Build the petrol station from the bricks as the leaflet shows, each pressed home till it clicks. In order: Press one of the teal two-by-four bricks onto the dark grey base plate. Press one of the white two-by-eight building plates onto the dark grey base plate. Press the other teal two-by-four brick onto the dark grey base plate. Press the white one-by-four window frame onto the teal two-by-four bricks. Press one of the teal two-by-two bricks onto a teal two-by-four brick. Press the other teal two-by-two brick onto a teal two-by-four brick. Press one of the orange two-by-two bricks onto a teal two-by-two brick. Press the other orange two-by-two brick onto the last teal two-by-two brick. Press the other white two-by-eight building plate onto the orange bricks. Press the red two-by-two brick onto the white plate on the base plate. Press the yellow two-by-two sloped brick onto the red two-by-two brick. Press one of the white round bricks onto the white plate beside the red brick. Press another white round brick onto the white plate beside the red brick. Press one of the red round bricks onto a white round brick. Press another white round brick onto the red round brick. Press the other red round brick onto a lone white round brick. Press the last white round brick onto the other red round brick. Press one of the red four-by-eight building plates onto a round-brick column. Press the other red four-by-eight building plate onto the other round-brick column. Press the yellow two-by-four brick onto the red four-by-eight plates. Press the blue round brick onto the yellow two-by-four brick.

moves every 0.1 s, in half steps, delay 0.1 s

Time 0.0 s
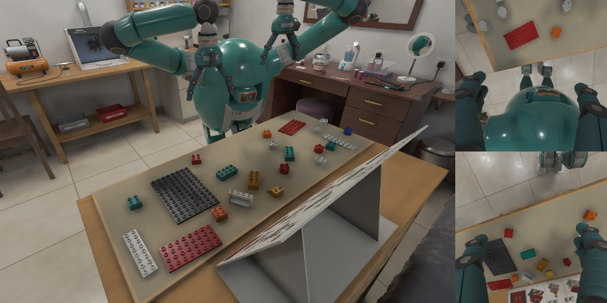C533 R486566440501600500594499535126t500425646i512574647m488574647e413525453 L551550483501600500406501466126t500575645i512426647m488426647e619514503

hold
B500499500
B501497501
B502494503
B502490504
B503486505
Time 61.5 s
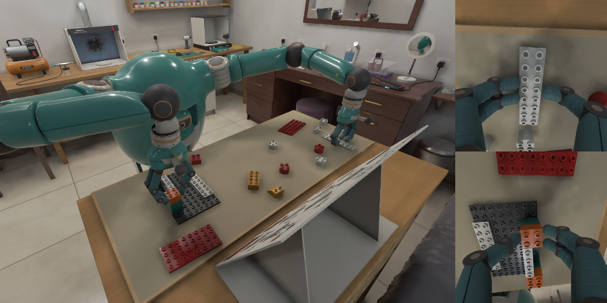C533 R463600359496600499418495443032t500476645i512525646m488525646e392547346 L604616435500600500418500442027t500523630i512479631m488479631e570552501

R472458490500506500500i500505500 L500506500t500500499i500501500m500501500
R445474480500512500500t500497501 Lt500498498i500502499m500502499
R413488470500518500500m500501501
R392498463500524500500 L498500500
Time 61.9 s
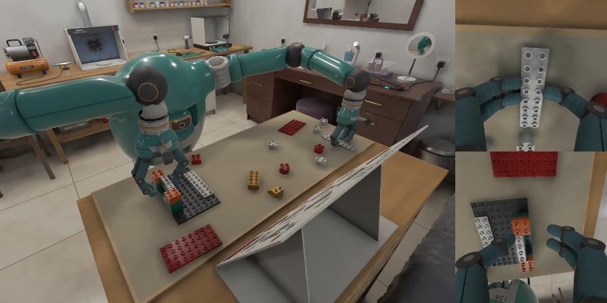C533 R457591357496600499415496447046t500468645i512532647m488531646e385544347 L604617435500600500418500442026t500524629i512481630m488480630e570552502

R381500460500526500500e379490543 L498492500
R379500459500526500500 L498478498
R379500459500528500500t500499500 L498460498t500496499i500503499m500503499
R381500460500528500500 L485440492i500504499
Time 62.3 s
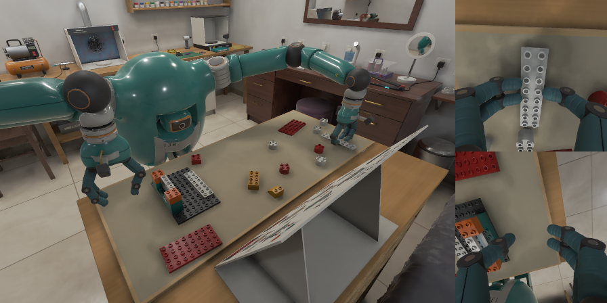C533 R432591348496600499407496464047t500467646i512532647m488532647e360542356 L604615435500600500418500442025t500523629i512481630m488480630e570551502

R383500460498526500500 L463418483t500495499m500504499
R400508468498520500500 L437416471
R430518478500514500500 L409434458e495472482
R462518487500508502500 L392460449
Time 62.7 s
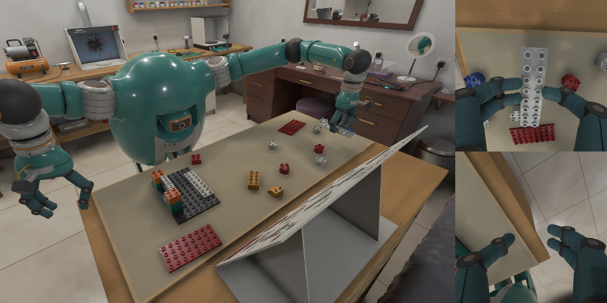C533 R408592340497600499402497482048t500467646i512532647m488532647e342541370 L596599431500600500418500442025t500523630i512481631m488481630e569547501

R485510494500504502500 L385484446
L383498444
L379500444
L379500444e494488440
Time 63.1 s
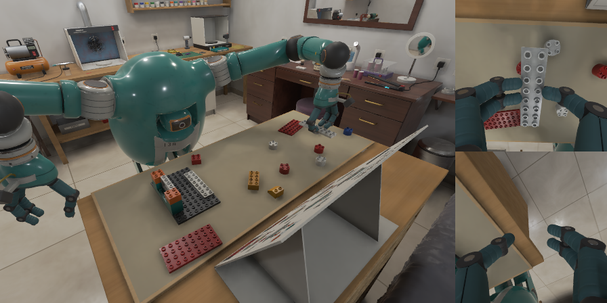C533 R403594338497600500401497486048t500467646i512532647m488532647e339540373 L572594420501600500418501442025t500523630i512481631m488481630e569544494

L381500444
L381500444501500504500
L381502446
L381500446
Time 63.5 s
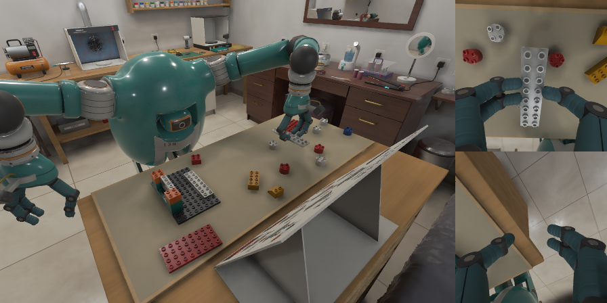C533 R403594338497600500401497486048t500467646i512532647m488532647e339540373 L546594408501600500418501442025t500523630i512481631m488481630e567542479

L383500446e465488412
L383500446
L381500446
L381500446
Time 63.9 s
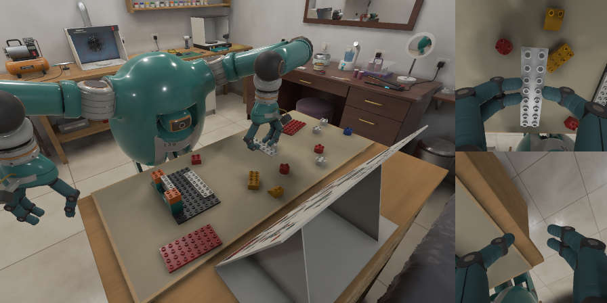C533 R403594338496600500401496486048t500467646i512532647m488532647e339541373 L521594396500600501418500442025t500523630i512481631m488481630e559540460

L381500444
L383500444e423492416
L381500444e412488420
L383500446
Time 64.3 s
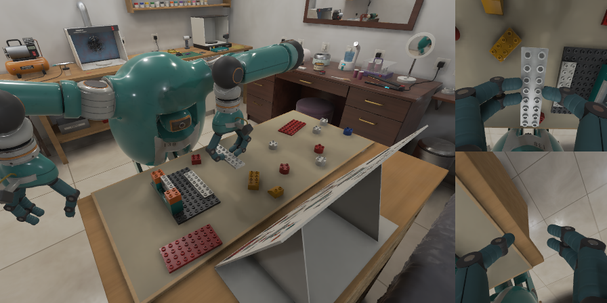C533 R403594338496600500401496486048t500467646i512532647m488532647e339540373 L495594384500600501418501442025t500523630i512481631m488481630e545539440

L383500446
L387500447
L396502452
L420506463
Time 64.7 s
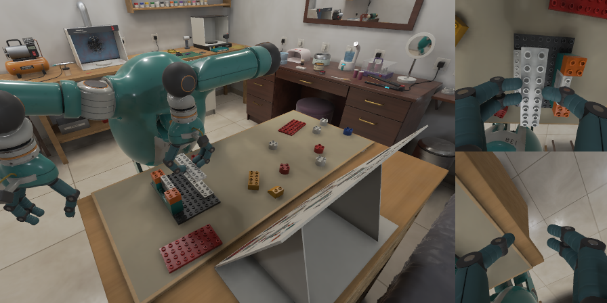C533 R403594338496600500401496486048t500467646i512532647m488532647e339541373 L470594372500600501418501442025t500523630i512481631m488481630e523539425

L446516475
L472518486
hold
L500502498
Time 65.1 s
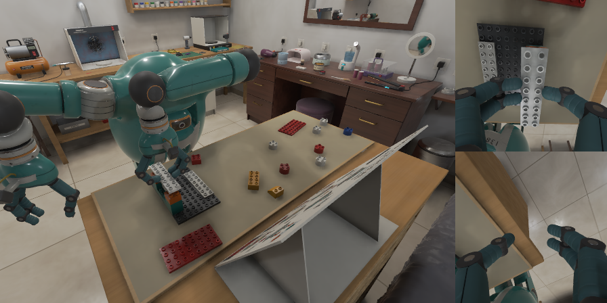C533 R403594338497600500401497486048t500467646i512532647m488532647e339541373 L457596367500600501418500442025t500523630i512481631m488481630e510541419

hold
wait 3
L500500502
hold
hold
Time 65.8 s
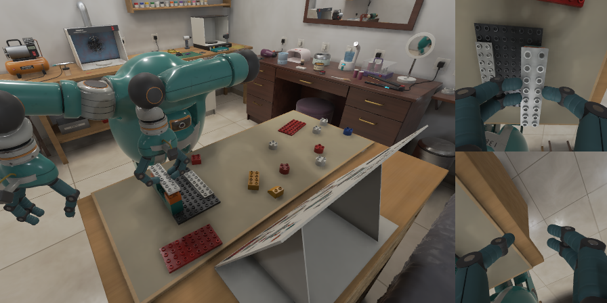C533 R403594338497600500401497486048t500467646i512532647m488532647e339541373 L457597366500600500418500442025t500523630i512481631m488481630e510541419

hold
L500506500500502500500
L500510500498502500500
L500514500
L500512500
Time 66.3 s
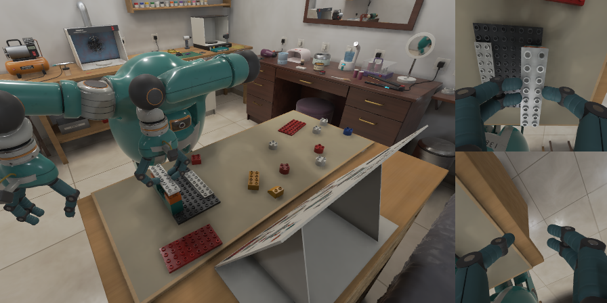C533 R403594338497600500401497486048t500467646i512532647m488532647e339541373 L457598367500600500418500443025t500523630i512481631m488481630e510541419

L500510500
L500508500
L500506500
hold
hold
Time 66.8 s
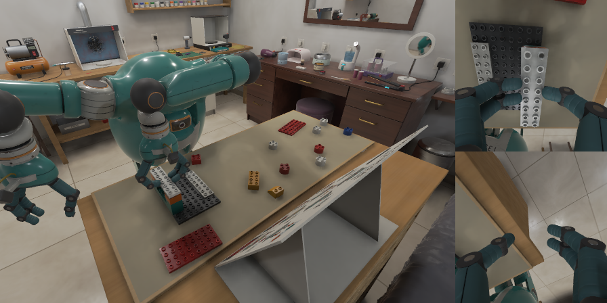C533 R403594338497600500401497486048t500467646i512532647m488532647e339541373 L457599366500600499418499443025t500523630i512481631m488481630e511542419

Lt500497499i500502499m500502500
L500502500t500500501i500501500m500501500
L500500500t500502500i500498500m500498500
L500496500t500503500i500497500m500497500
L500484500t500505500i500495500m500495500
L499470496498496500500i500495500m500495500
L495468480491472505500t500502499i500496500
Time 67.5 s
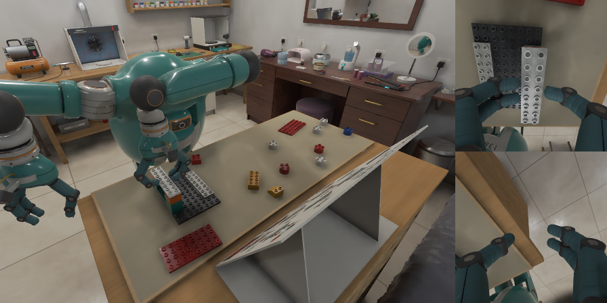C533 R403594338497600500401497486048t500467646i512532647m488532647e339541373 L457597366500600499418499443032t500527630i512477631m488477631e511542419

L489470465484446512500t500500499
L486470456480432515500m500499500
L485470454478430515500
L483472454478430513500
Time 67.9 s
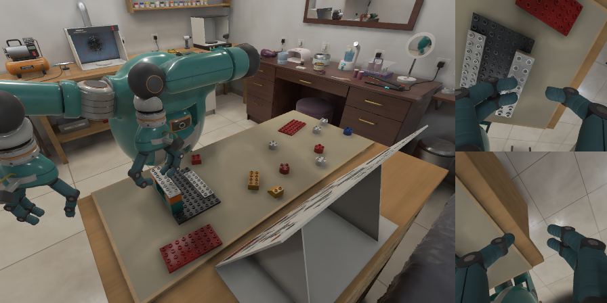C533 R403594338497600500401497486048t500467646i512532647m488532647e339541373 L455591359495599486447485417036t500527629i512474631m488475631e510538420

L484474460480436513500
L490484475487460510500
hold
L502500498498498500500
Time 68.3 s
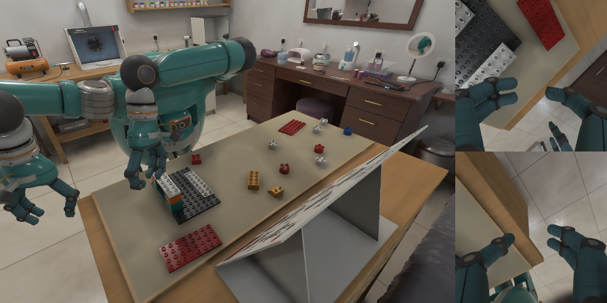C533 R403594338497600500401497486048t500467646i512532647m488532647e339541373 L452586351495596472482471406036t500527629i512474631m488474631e508534421

hold
hold
Lt500500501
Lt500505507i500494506m500494506
Lt500518514i500480514m500479514
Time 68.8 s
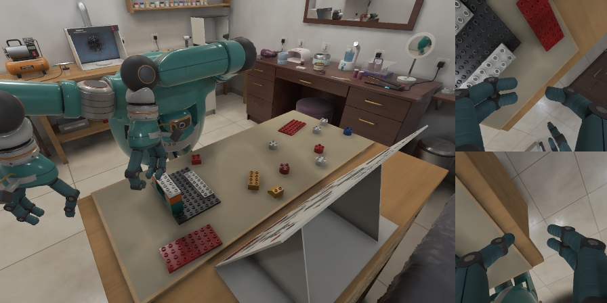C533 R403594338497600500401497486048t500467646i512532647m488532647e339541373 L452586351495596471482471406036t500528630i512474631m488474631e508534421

Lt500535516i500463516m500463516
Lt500537510i500460509m500460509
Lt500525503
Lt500515498i500487499m500487499
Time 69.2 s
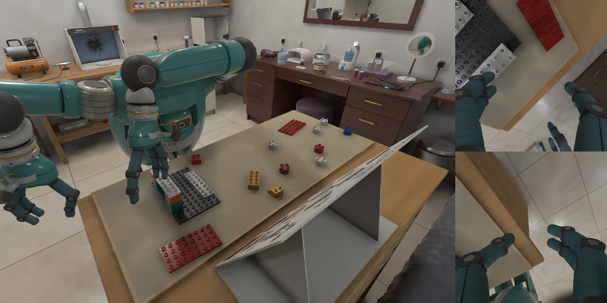C533 R403594338497600500401497486048t500467646i512532647m488532647e339541373 L452586351495596471482471406114t500565647i512433648m488433648e508534421

hold
Li500499500m500499500
L500502500
L500510500t500501500
L498518500
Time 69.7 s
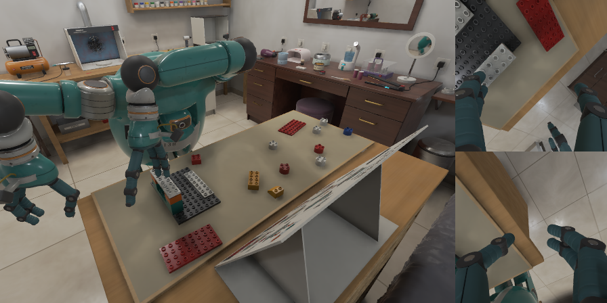C533 R403594338497600500401497486048t500467646i512532647m488532647e339541373 L452586351495596471482471406126t500575645i512426647m488426647e508534421

L498520500
L500518498
L501518496
L501526494
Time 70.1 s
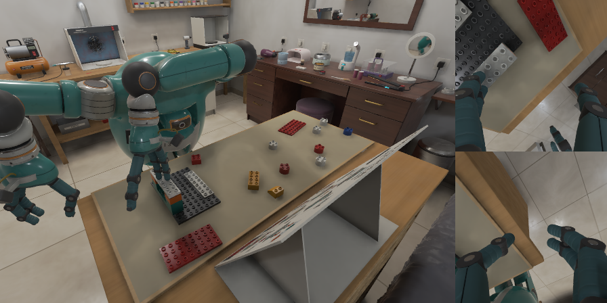C533 R403594338497600499401497486048t500467646i512532647m488532647e339541373 L452589351495596472482471406126t500575645i512425647m488425646e508536420

L501532492i500501500m500501500
L501538492
L501542490i500502501
L501542490m500503501
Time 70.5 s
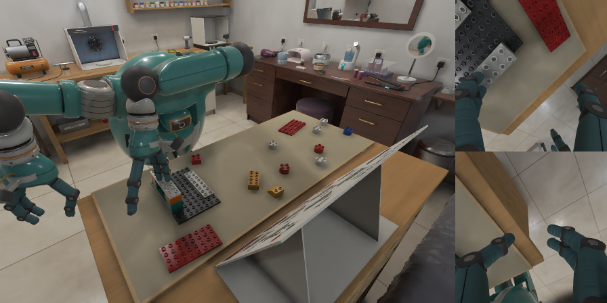C533 R403594338497600499401497486048t500467646i512532647m488532647e339540373 L452591351495597475482474405126t500575645i512424645m488424645e506537420

L501542490i500504502m500504502
L501536492i500505502
L502510502i500505503m500505503
L503482510i500505503e528476512
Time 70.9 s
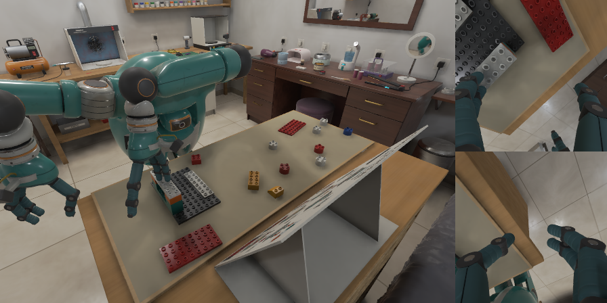C533 R403594338497600500401497486048t500467646i512532647m488532647e339541373 L452591351496597478482477404126t500575645i512424645m488425645e504538419

L501478508i500504502m500503502e524474513
L500486502i500501500e515484508
Li500499499m500499499
Li500497499m500498499
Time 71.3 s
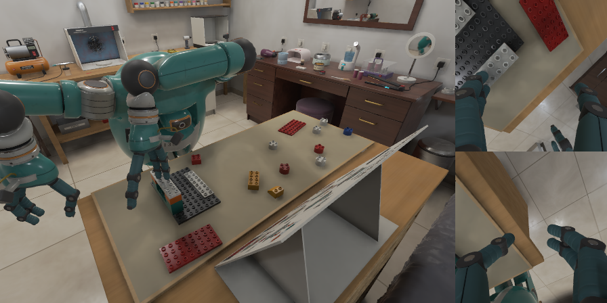C533 R403594338497600500401497486048t500467646i512532647m488532647e339541373 L452588352496596472482472406126t500575645i512429648m488428648e507535421

hold
hold
R507480509 L511488508500500500500t500491500i500508500m500507500
R519464522 L525478519502502500500t500488500i500512500m500511500
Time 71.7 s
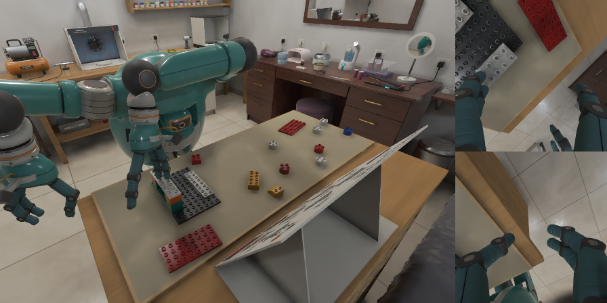C533 R403594338497600500401497486048t500467646i512532647m488532647e339540373 L452588352495596471482471406126t500575646i512426647m488427647e508534421

R540468541 L546482538504504499500t500489499i500511499m500510499
R557484559 L564494554504504497500t500491499i500510499m500510499
R571494573 L582500565504506497500t500493500i500511500m500510500
R576498582500500500500 L589500572506508497500t500494500i500512500m500511500
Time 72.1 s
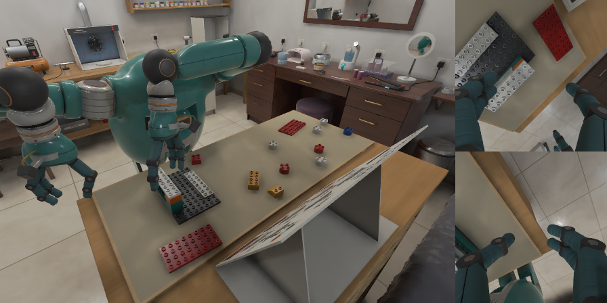C533 R413588348497600499401497486048t500467646i512532647m488532647e342540370 L463585361496596473479473406101t500560645i512442647m488441647e519532426

R579500586 L592500576508508497500t500494500i500512500m500512500
R579500584e574494449 L591502574508506497500t500494500i500512500m500511500
R579502584e588488451 L591502574506506497500t500493500i500512500m500511500
R581500586500500498500 L594500576506508497500t500492500i500512500m500512500e574498578
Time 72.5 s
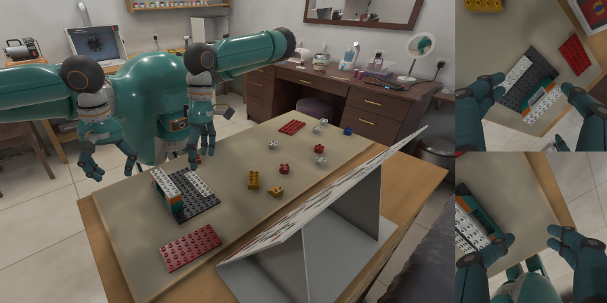C533 R429588367496600499401496486048t500467646i512532647m488532647e355540359 L483585377496597477474477406080t500553645i512456647m488455647e539531438

R581500586 L592500576508508497500t500491500i500511500m500512500
R581500586 L591498574508506497500t500491500i500505500m500505500
R579500586 L591500574506506497500t500491500i500504500m500505500
R579502586e630482490 L593500574506508497500t500489500
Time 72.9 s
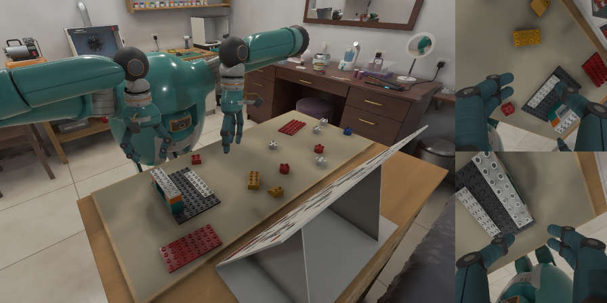C533 R446588385496600499401496486048t500467646i512532647m488532647e380538350 L503585393497598481468481407059t500542645i512467647m488466647e554532456

R579512586e632482504 L593500574506508497500t500494500i500507499m500507499
R579528584e631492512 L591500574506506497500t500498500i500501500m500501500
R574554578 L592502576508506497500t500495499i500503499m500503499
R562572568502500498500 L591500574508508497500t500497500i500498500m500498500
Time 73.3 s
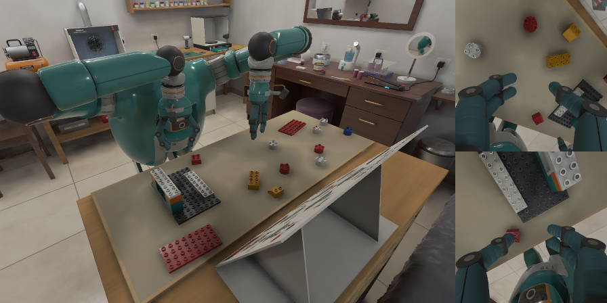C533 R463592404496600499401496486048t500467646i512532647m488532647e409535350 L523585410498599485463485408048t500535645i512471646m488470647e564534478

R543570548 L591500574506508497500t500498500e510512602
R526550529 L591500572506506497500e502508599
R512526514 L591500574506506497500e495508594
L591498574506508497500
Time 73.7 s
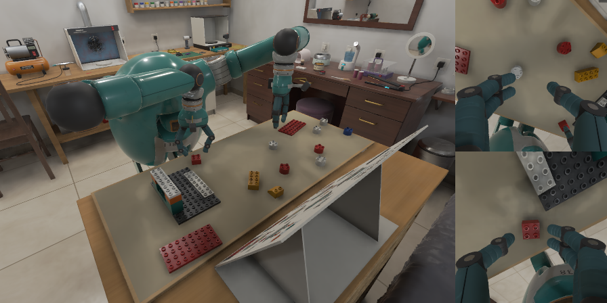C533 R471605413496600499401496486048t500467646i512532647m488532647e428541354 L543585426499599489458490410046t500532645i512469646m488469646e567537500

L593500574508508497500
L593500574508506497500
L593500574506506497500
R500500500 L593500574506508497500
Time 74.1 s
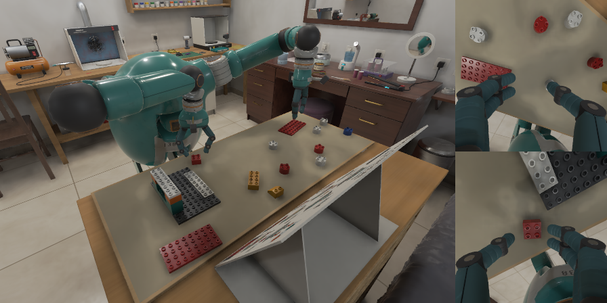C533 R471605413497600500401497486048t500467646i512532647m488532647e428541354 L563585442499600494453494412046t500532645i512469646m488469646e564540518

L593500574508508497500
L593504574508508497500
L591520574506506497500
L591542574506506497500
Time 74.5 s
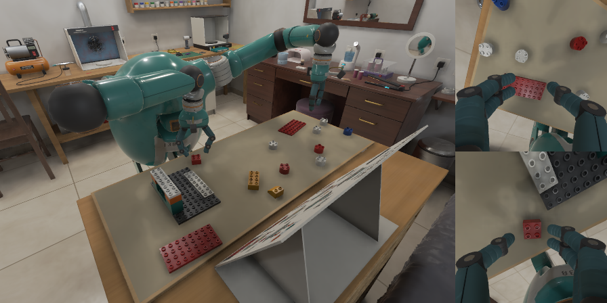C533 R471605413497600500401497486048t500467646i512532647m488532647e428541354 L583586459500600498448499414046t500532645i512469646m488469646e560541529

L584566569506506497500
L573580560506506497500
L553568543504506497500
L532548526
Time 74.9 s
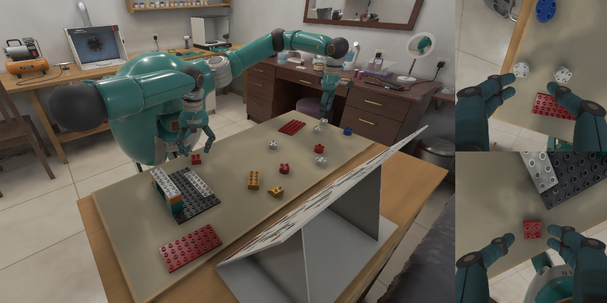C533 R471605413497600500401497486048t500467646i512532647m488532647e428541354 L600600473501600502445502417046t500532645i512469646m488469646e558542534

L514524510502500498500
L505508503
hold
hold
R498514500t500505500i500496500m500495500
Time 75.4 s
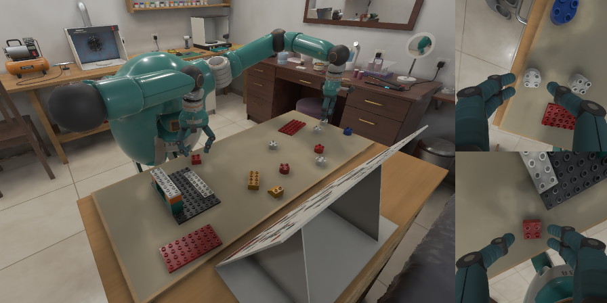C533 R471605413497600500401497486048t500467646i512532647m488532647e428541354 L603605475502600503444504417046t500532645i512469646m488469646e558542534

R496526501i500495500m500494500
R496532501t500505500i500495500m500494500
R500530500t500506500i500495500m500494500
R500518500t500506500i500495500m500494500
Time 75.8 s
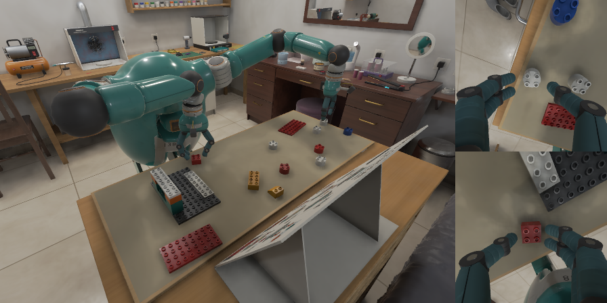C533 R471609413497600500401497486039t500471646i512528647m488527647e429544353 L603605475502600503444504417046t500532645i512469646m488469646e558542534

Rt500506500i500495500m500494500
Rt500506500i500495500m500494500
R500496498t500501500i500495500m500499500
R501478496500498500500t500507498i500496499m500494498
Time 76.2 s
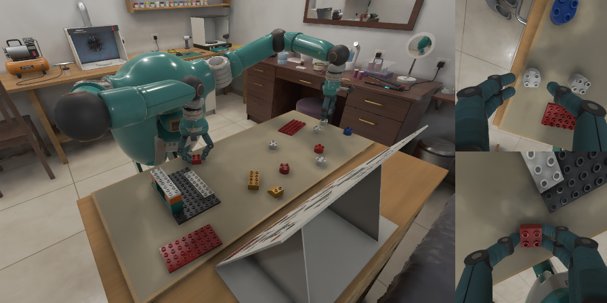C533 R471612413497600500401497486029t500476646i512523647m488522647e429546353 L602605475502600503444504417046t500532645i512469646m488469646e558542534

R502458488500494500500t500518493i500488496m500486495
R508452454500480500500t500528487i500481492m500479491
R511462420500466502500t500529486i500479492m500477491e443492480
R513482393500456502500t500529486i500478491e436508477
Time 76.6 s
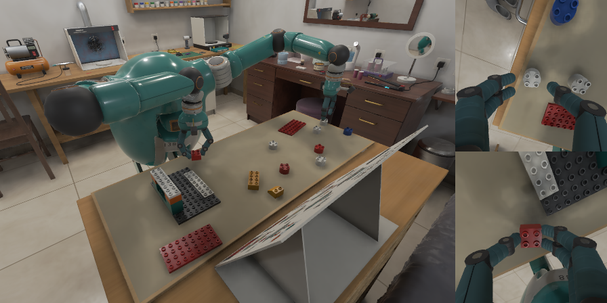C533 R472605409497600499402497479026t500478645i512521646m488521647e425542352 L603605475502600503444503417046t500532645i512469646m488469646e558542534

R516498385500452500500m500477491e443518480
R515512403500458500500
R511518434498470500500
R503516467498484500500
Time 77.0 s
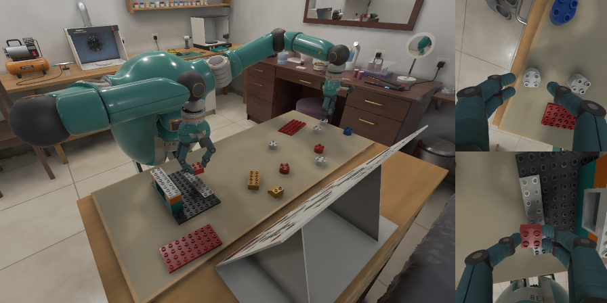C533 R475603387497600499414497450025t500479645i512521646m488521647e413545348 L602605475502600503444504417046t500532645i512469646m488469646e558542534

R501506490498494500500
hold
hold
hold
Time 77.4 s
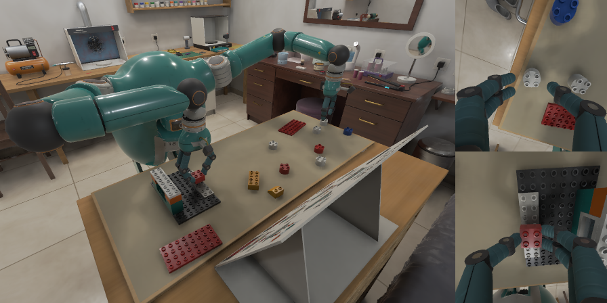C533 R475605382497600498418496443025t500479645i512521646m488521647e412547347 L602605475502600503444504417046t500532645i512469646m488469646e558542534

R500506502500496498500
R498512502497494496500
R498514500498496498500
R498512500500498500500
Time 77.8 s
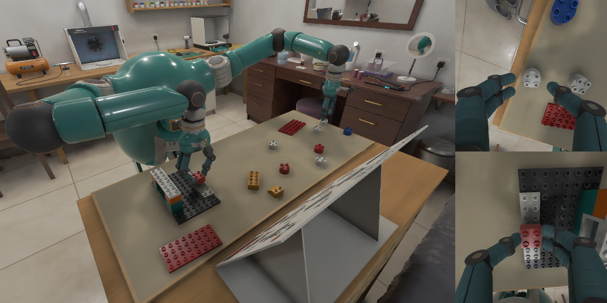C533 R475607383498600497419497441025t500479645i512521646m488521647e411548347 L603605475502600503444504417046t500532645i512469646m488469646e558542534

R500514500
R500518500
R500520500
R500524500
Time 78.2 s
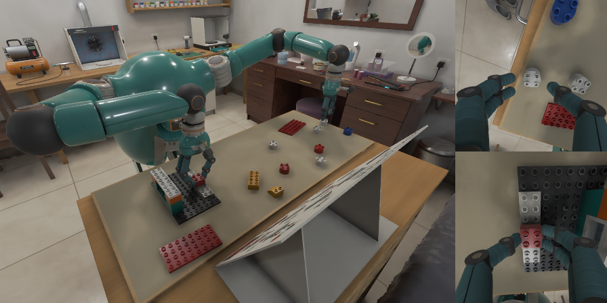C533 R475609383499600497420497441025t500479645i512521646m488521647e411549347 L602605475502600503444504417046t500532645i512469646m488469646e558542534

R500522498
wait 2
R500512498t500514495i500489497m500488497
R500506498t500499500i500499500m500499500
R500502500t500499500i500501500m500501500
